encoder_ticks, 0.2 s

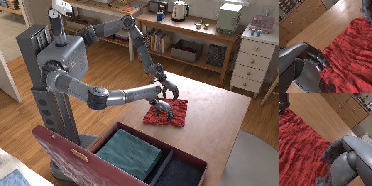R joints 78 39 -86 76 -125 52 -113, 649 -31 49, 1 1 -100, 100 3 1, 42, tips 17 18 123, 26 76 125, 6 76 124, -15 76 121. L joints 100 49 -137 93 28 -17 111, 665 155 48, 2 0 -100, -98 21 -2, 42, tips 17 -18 123, 26 -76 125, 6 -76 125, -15 -77 121. Torso joints 607. Base. Camera 727 -1081 1054, -17 77 -62, 98 20 -2
2938,2494,1066,2908,622,2642,761,42,17,18,123,26,76,125,6,76,124,-15,76,121,3186,2605,484,3102,2372,1852,3306,42,17,-18,123,26,-76,125,6,-76,125,-15,-77,121,607,0,0,2048

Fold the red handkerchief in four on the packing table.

2926,2481,1060,2893,608,2630,767,42,17,17,123,26,75,125,6,76,124,-15,77,121,3136,2612,532,3088,2380,1831,3262,42,17,-18,123,26,-75,125,6,-75,124,-16,-77,121,608,0,0,2048
